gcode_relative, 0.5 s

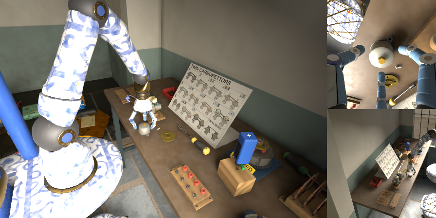R 399 177 888, 0 0 -100, 100 0 0, 76, tips 0 -46 147, 40 23 147, -39 23 147. Base. Camera 118 -483 1410, 44 73 -52, 86 -50 2

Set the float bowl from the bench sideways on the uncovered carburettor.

G91 G1 X0.2 Y0.6 Z-22.3 A0.0 B0.0 C0.0 S76.2
